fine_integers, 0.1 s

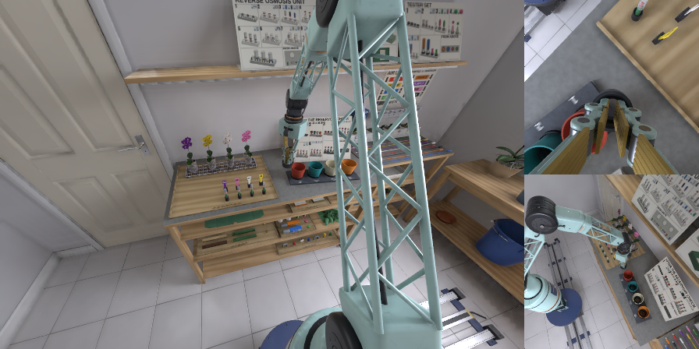R 823 -152 154, 0 2 -100, 79 61 1, 14. Camera 62 190 744, 74 -18 -65, -24 -97 0
82329,-15227,15409,-13749,-28100,-244,1393

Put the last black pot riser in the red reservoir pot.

82915,-20330,15309,-13794,-28186,-78,1417
